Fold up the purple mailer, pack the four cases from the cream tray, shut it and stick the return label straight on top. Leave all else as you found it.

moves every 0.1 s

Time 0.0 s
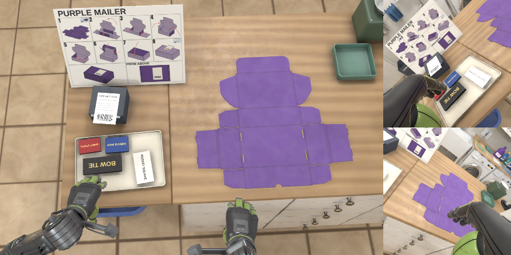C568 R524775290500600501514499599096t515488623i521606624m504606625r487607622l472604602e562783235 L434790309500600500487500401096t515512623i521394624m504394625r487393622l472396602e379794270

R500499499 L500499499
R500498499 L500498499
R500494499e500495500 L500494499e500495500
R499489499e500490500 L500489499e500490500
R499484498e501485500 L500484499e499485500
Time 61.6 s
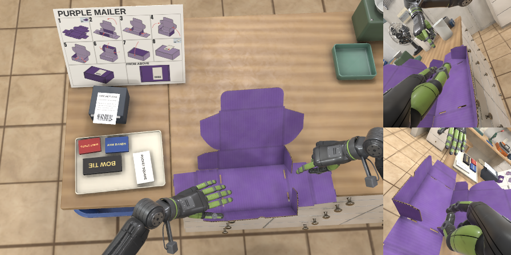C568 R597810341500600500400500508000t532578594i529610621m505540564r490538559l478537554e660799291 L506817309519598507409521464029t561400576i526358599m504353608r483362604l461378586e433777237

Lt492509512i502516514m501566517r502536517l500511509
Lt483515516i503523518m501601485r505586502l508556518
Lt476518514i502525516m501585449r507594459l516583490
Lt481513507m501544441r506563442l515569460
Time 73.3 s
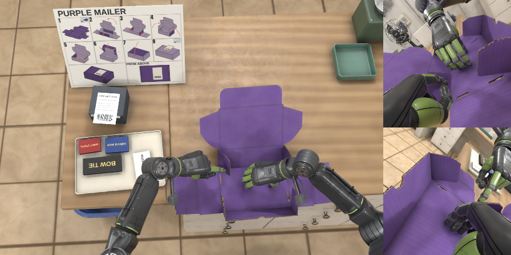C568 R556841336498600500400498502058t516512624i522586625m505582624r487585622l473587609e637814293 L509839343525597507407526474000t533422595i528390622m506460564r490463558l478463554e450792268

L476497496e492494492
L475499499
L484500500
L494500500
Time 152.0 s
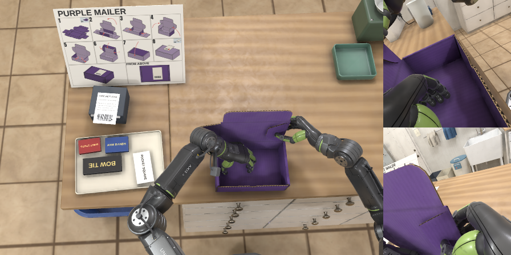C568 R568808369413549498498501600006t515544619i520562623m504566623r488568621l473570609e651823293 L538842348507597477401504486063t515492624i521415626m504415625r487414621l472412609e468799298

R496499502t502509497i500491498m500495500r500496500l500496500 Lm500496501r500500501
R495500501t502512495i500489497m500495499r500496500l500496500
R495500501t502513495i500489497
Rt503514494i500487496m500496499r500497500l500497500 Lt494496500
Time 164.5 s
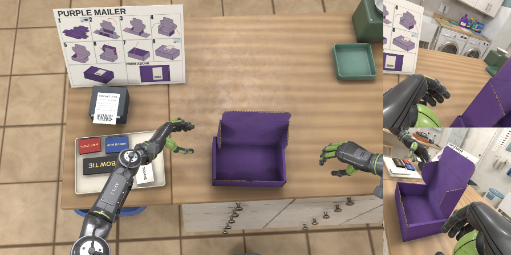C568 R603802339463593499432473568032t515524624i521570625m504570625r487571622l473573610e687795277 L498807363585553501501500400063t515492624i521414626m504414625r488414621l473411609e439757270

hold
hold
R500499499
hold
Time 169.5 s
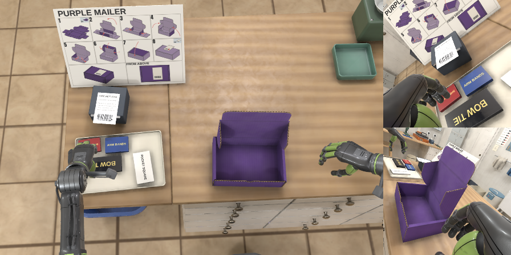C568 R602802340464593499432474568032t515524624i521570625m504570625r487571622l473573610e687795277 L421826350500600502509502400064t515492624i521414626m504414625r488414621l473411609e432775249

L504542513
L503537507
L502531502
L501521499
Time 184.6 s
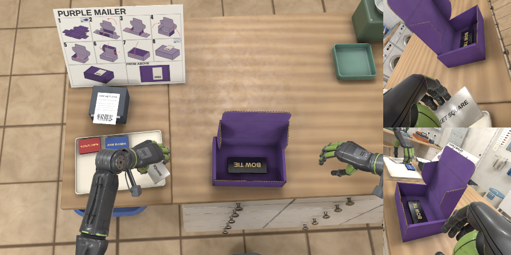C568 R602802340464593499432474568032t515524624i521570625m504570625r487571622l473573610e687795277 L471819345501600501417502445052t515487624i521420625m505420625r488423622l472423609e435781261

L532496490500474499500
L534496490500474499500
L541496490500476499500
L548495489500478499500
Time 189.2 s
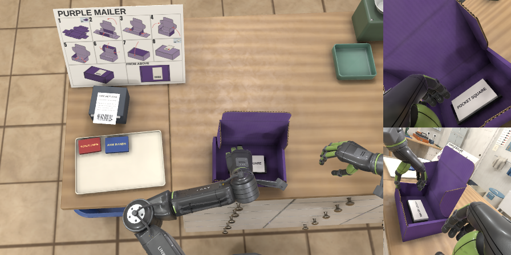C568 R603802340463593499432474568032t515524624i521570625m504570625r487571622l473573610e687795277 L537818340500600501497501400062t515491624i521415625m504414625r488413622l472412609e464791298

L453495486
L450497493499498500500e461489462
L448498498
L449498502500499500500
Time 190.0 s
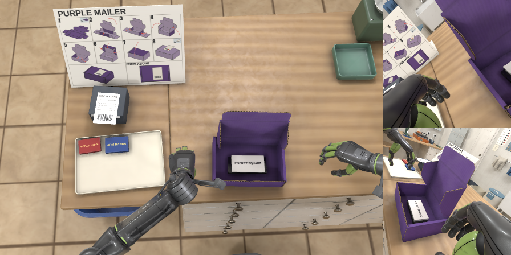C568 R603802340464593499432474568032t515524624i521570625m504570625r487571622l473573610e687795277 L494816342500600501501501400063t515492624i521414625m504414625r488413622l472412609e438783266

L451499516500498500500
L451498516501498500500
L451499516
L452499515501499501500
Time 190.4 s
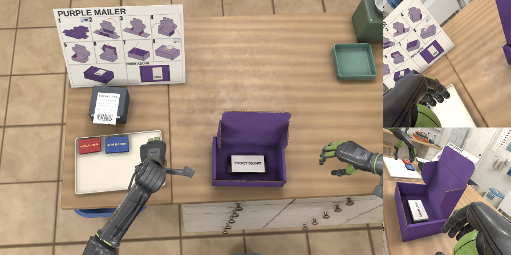C568 R602802340464593499432474568032t515524624i521570625m504570625r487571622l473573610e687795277 L473816349500600501503501400063t515492624i521414625m504414625r488413622l472412609e435780259

L452499516501498501500
L452499516e499495499
L452499516501498500500
L451497516
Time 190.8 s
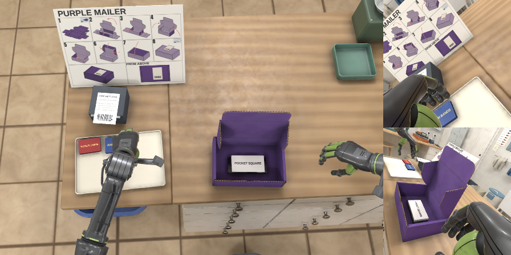C568 R602802340464593499432474568032t515524624i521570625m504570625r487571622l473573610e687795277 L452816357500600502505502400063t515492624i521414625m504414625r488413622l472412609e434779259

L452498516501499500500
L452498516501499501500
L463499512
L483499505
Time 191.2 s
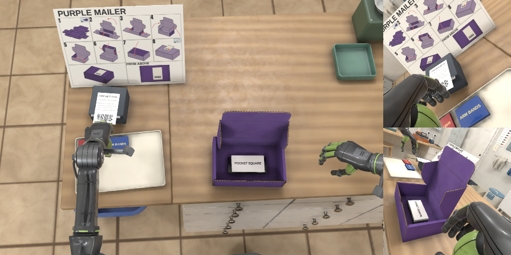C568 R602802340464593499432474568032t515524624i521570625m504570625r487571622l473573610e687795277 L432816364500600502506502400063t515492624i521414625m504414625r488413622l472412609e436780264

hold
hold
L502498498500499500500
hold
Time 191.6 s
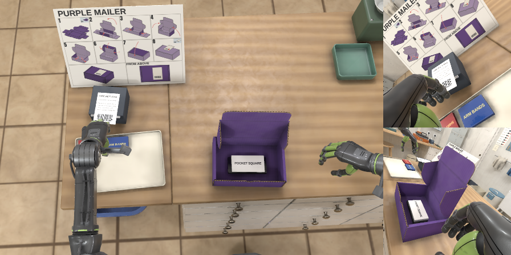C568 R602802340464593499432474568032t515524624i521570625m504570625r487571622l473573610e687795277 L431816364500600503507503400063t515492624i521414625m504414625r488413622l472412609e436780264

L504509503
L510526509
L513538511
L512540510
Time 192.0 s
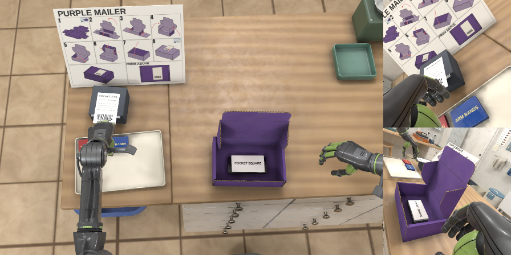C568 R602802340464593499432474568032t515524624i521570625m504570625r487571622l473573610e687795277 L435826367500600502507502400063t515492624i521414625m504414625r488413622l472412609e438784267

L508536507
L504530503
L502521499
L502514498m500496500
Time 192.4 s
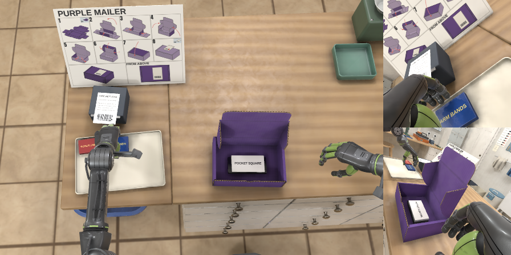C568 R603802339464593499432474568032t515524624i521570625m504570625r487571622l473573610e687795277 L436838368500600504507504400063t515492624i521414625m504415626r488414622l472412609e439788268

L501508499
L501503495499500500500
L501505492
L501507492
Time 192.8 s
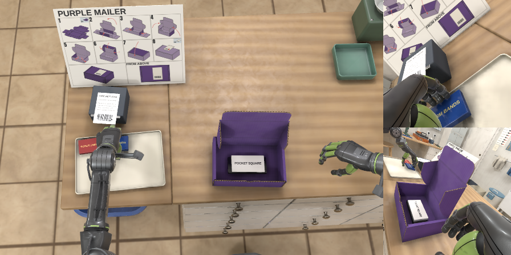C568 R603802340464593499432474568032t515524624i521570625m504570625r487571622l473573610e687795277 L437840368499600504507504400064t515492624i521414625m504413625r488414622l472412609e439789266

L500508494t500494500i500506500m500506501r500506500l500505500
Li500510500m500512501r500510500
Li501500500m500512501r500505500l500505500
Lt500496500i500498500r500505500l500504500
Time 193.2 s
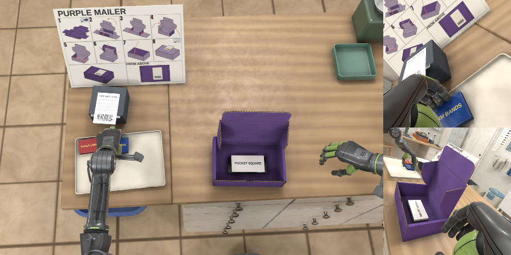C568 R603802340464593499432474568032t515524624i521570625m504570625r487571622l473573610e687795277 L437840368499600506507506400053t515487624i521419626m504418625r488421622l473417609e439789266

Lt500496500m500504501l500505500
Lm500504501
Lt500499500i500502500m500500501l500501500
Lt501493499i500506499m500503500l500501500
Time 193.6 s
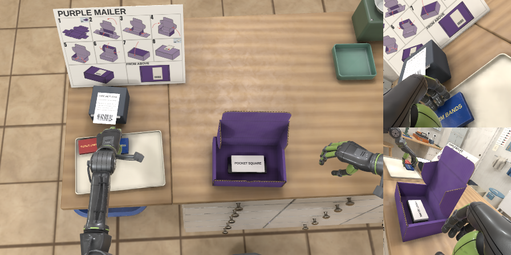C568 R603802340464593499432474568032t515524624i521570625m504570625r487571622l473573610e687795277 L437840368499600506507506400051t515484624i521415626m504420624r488423622l473421609e439789266

Lt501486498i500510499m500505500
Lt501481496i500511499m500507500
Lt501485497i500510499m500508500r500502500l500502500
Lt501488497i500510499m500509500r500504500l500503500
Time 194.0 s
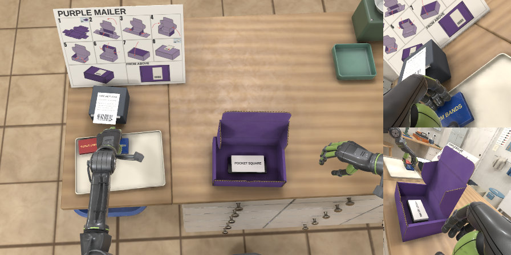C568 R603802340464593499432474568032t515524624i521570625m504570625r487571622l473573610e687795277 L437840368499600505507505400037t516472622i521420625m504422624r488424622l473422609e439789266

Lt501492498i500509499
Lt500496500i500507500m500504501
Lt500500501i500505500m500501501
Lt500503501i500504500m500500501
L500508497t500505501i500503500m500499501
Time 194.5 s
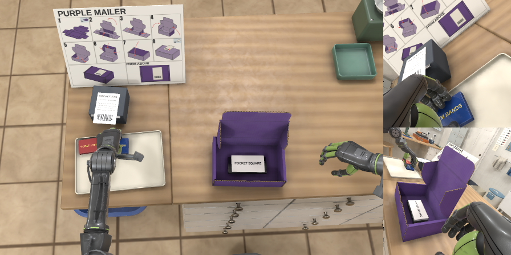C568 R603802340464593499432474568032t515524624i521570625m504570625r487571622l473573610e687795277 L437840368500600505507505400034t516472623i521420625m504426624r488427622l473425609e439789266

Lt499507501i500502500
Lt499507501m500498501
Lt499508501i500501500
hold
Li499500500
Lt500508502
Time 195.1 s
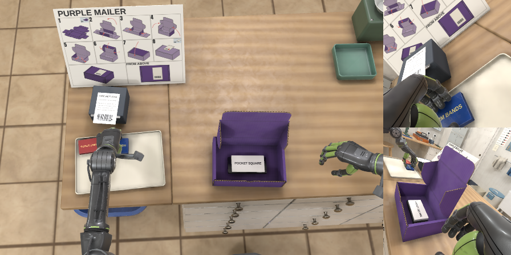C568 R603802340464593499432474568032t515524624i521570625m504570625r487571622l473573610e687795277 L437840368500600504507504400036t515474623i521420625m504427624r488427622l473425609e439789267

Lm500497502
L499505496t500506501i500499500m500495502r500496500l500497500
L499503497t500508500i500496500m500491502r500491500l500494501
L499502497t500510500i500495500m500488502r500487500l500488500
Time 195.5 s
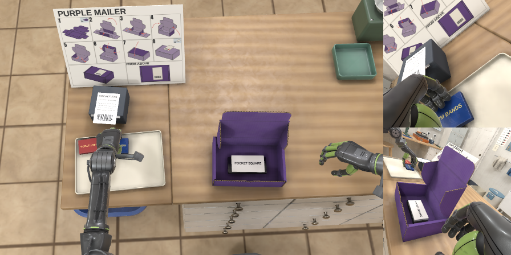C568 R603802340464593499432474568032t515524624i521570625m504570625r487571622l473573610e687795277 L437840368500600504507504400047t515484625i521419625m504425623r488424622l473422610e439789266

L499500498t500508500i500495500m500488502
L499499499i500496500m500488502l500494499
L499499500499501500500m500490502
L500499500499502500500m500491501
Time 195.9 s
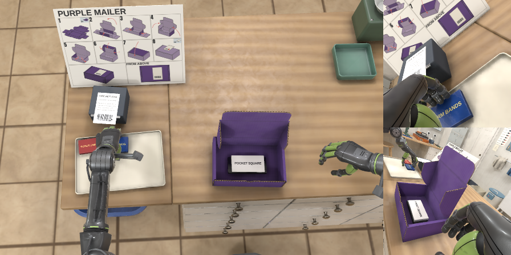C568 R602802340464593499432474568032t515524624i521570625m504570625r487571622l473573610e687795277 L436840368499600503506503400062t515492625i521414625m504415625r488414622l473412609e439789267

Li500501500
L500501499i500501500
L499502498m500499501
L499502498m500504500
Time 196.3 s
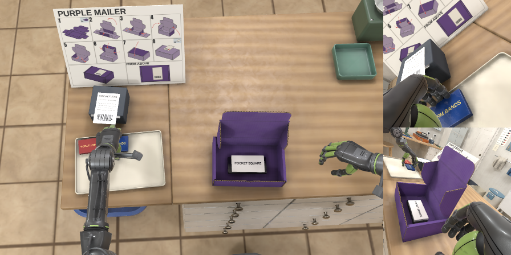C568 R602802340464593499432474568032t515524624i521570625m504570625r487571622l473573610e687795277 L436840368500600503505503400066t515492625i521414625m504409626r488414622l473412609e439789267

L500503498m500505500
L500504498m500506500
L500505498m500506500
L500506496
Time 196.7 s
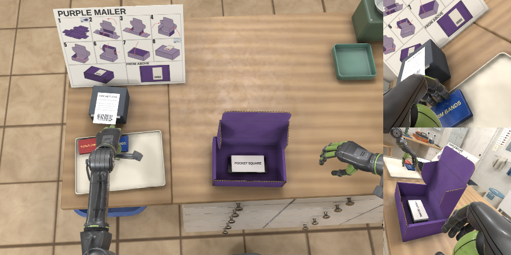C568 R603802340464593499432474568032t515524624i521570625m504570625r487571622l473573610e687795277 L437840369500600504505504400064t515492625i521415625m504411626r488414622l473412609e439789267

L500507495i500499500m500506499
L500507494m501507499
L500508494
L499509493m501507500
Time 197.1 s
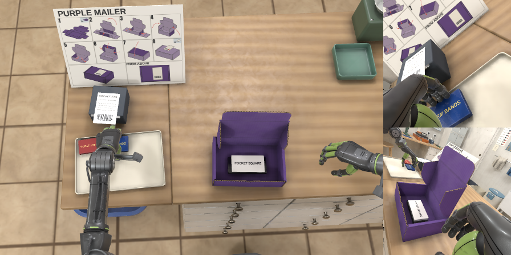C568 R603802340464593499432474568032t515524624i521570625m504570625r487571622l473573610e687795277 L437841368500600505505505400064t515492625i521414625m504411625r488414622l473412609e439789266

L500509493m500508500
L500510492
L500511492m500510501
Li501500501
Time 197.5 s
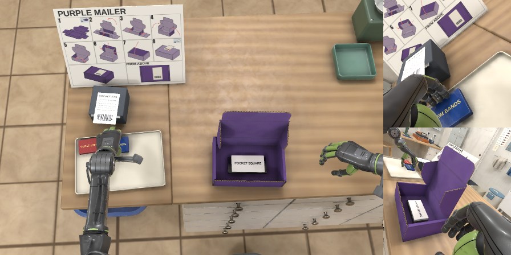C568 R603802340464593499432474568032t515524624i521570625m504570625r487571622l473573610e687795277 L437841367499600506505506400064t515492625i521414625m504412625r488414622l473412609e438789265

hold
Lm500509500
hold
L499511494m500509500
L500511491
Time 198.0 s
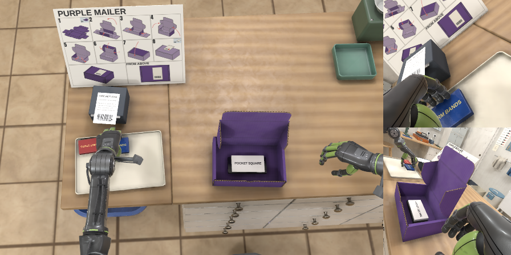C568 R603802340464593499432474568032t515524624i521570625m504570625r487571622l473573610e687795277 L437841367499600507505507400063t515492625i521415626m504413625r488414622l473412609e438789265

L500510489
L500510487i500499500m500510500
L500509486m500511500
hold
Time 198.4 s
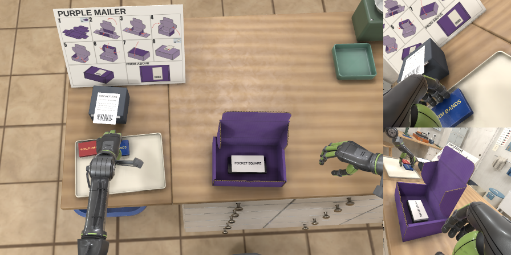C568 R603802340464593499432474568032t515524624i521570625m504570625r487571622l473573610e687795277 L437841364499600506505506400064t515492625i521414626m504413626r488414622l473412609e437788262

Lm501511499
L499509494m501512499
hold
hold
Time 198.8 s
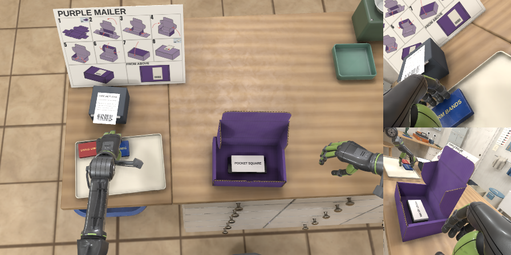C568 R603802340464593499432474568032t515524624i521570625m504570625r487571622l473573610e687795277 L437841364499600506505506400063t515492625i521415626m504413625r488414622l473412609e437788262

L499507495496499499500e500496503
L499504495495498499500m500512499e501498504
L499502496495497500500e502501504
L500501497496496500500i500498500e501499504
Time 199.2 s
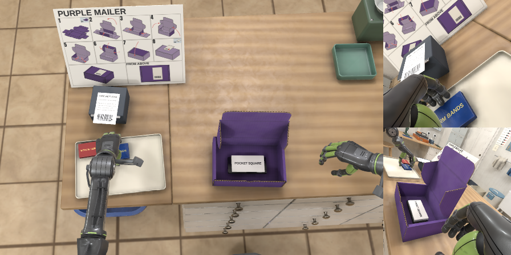C568 R603802340464593499432474568032t515524624i521570625m504570625r487571622l473573610e687795277 L437840363500600503508503400059t515492625i521414626m504422624r488414622l473412609e437787262

L500500499m500504500
L500499501i500501500m500500501
L500499503m500498501
L500499503m500495501
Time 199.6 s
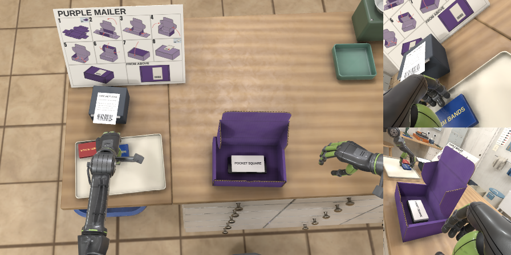C568 R602802340464593499432474568032t515524624i521570625m504570625r487571622l473573610e687795277 L437841365500600501510501400059t515492625i521414626m504422625r488414622l473412609e437787264

L501500502m500494501
L500500500m500493501
L500501499m500495500
L500502499
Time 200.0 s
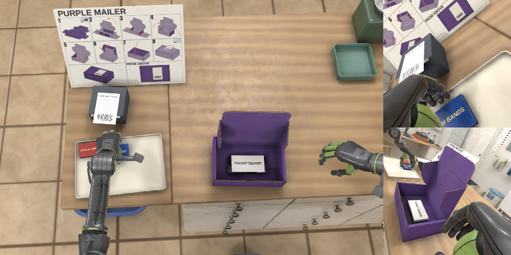C568 R602802340464593499432474568032t515524624i521570625m504570625r487571622l473573610e687795277 L437842365500600501510501400062t515492625i521414626m504415626r488414622l473412609e438787265

L501503499
L501502499m500499500
L501501499
hold
L501501497
L501501496
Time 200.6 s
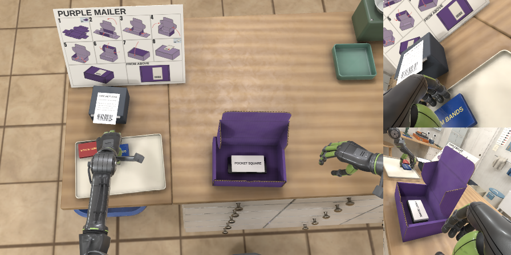C568 R602802340464593499432474568032t515524624i521570625m504570625r487571622l473573610e687795277 L437842365500600501510501400062t514492625i521414626m504414625r488414622l473412609e438787265

L501501495
L501501495t501502500
hold
Lt501503500
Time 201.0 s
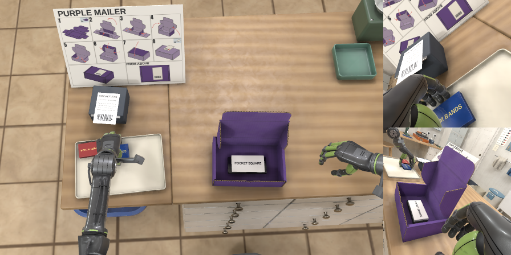C568 R602802340464593499432474568032t515524624i521570625m504570625r487571622l473573610e687795277 L437842364500600501510501400061t515490625i521414626m504414625r488414622l473412609e437787264

L500503499
L500504499t501504500
L501505499t501503500
L501507499t500503500
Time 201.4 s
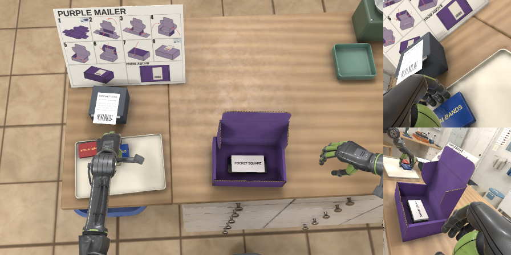C568 R603802340464593499432474568032t515524624i521570625m504570625r487571622l473573610e687795277 L437842364500600501510501400063t515492624i521414626m504414625r488414622l473412609e438787264

Lt501503500
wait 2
Lt501490500i500510500m500505500r500505500l500506500
Lt500490500
L500506497i500504500
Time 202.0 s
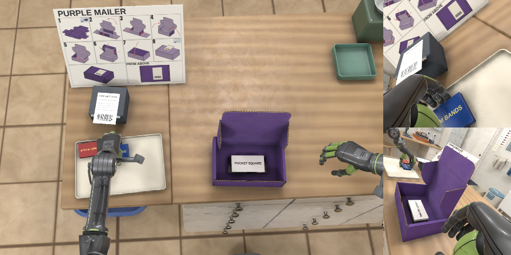C568 R603802340464593499432474568032t515524624i521570625m504570625r487571622l473573610e687795277 L437842364500600501510501400058t514492624i521421626m504417625r488417622l473417609e438788264

Lt501495500i500503500m500505500r500505500l500505500
Lt501495500m500505500r500505500
Lt501500500i500501500m500502500r500506500l500504500
Lt501491500i500505499r500505500l500503500
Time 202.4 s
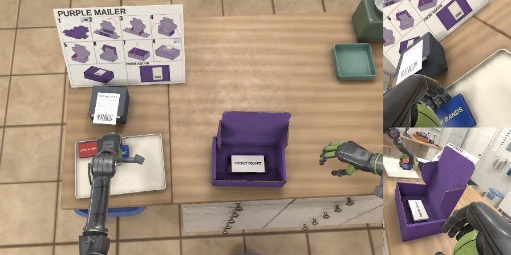C568 R603802340464593499432474568032t515524624i521570625m504570625r487571622l473573610e687795277 L437842364500600501510501400054t514491624i521422626m504422625r488423622l473422609e438787264

Lt501483498i500508498m500501499
Lt502477497i499511498m500503499
L500506499m500504499r500503499
Lt502476497i499511498m500504499r500504499l500503500
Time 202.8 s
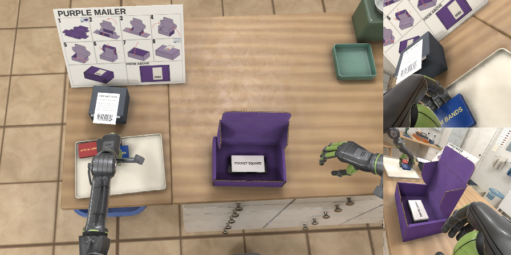C568 R603802339464593499432474568032t515524624i521570625m504570625r487571622l473573610e687795277 L437842364500600500510501400051t515489624i521424625m504423625r488424622l473424609e438787264

L500505500i500512498m500504499
hold
L500504499
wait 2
L500494497
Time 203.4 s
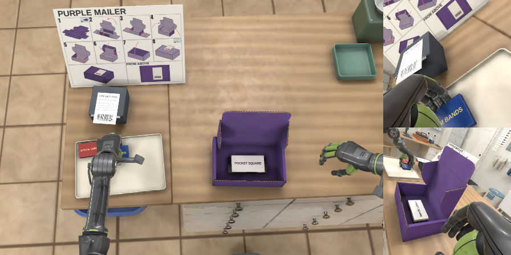C568 R603802340464593499432474568032t515524624i521570625m504570625r487571622l473573610e687795277 L437842364500600500510500400050t515489624i521424625m504424624r488425621l473426609e438787264

L500477495
L502461495
L506457493t500477497m500504500
L514463491500501500500
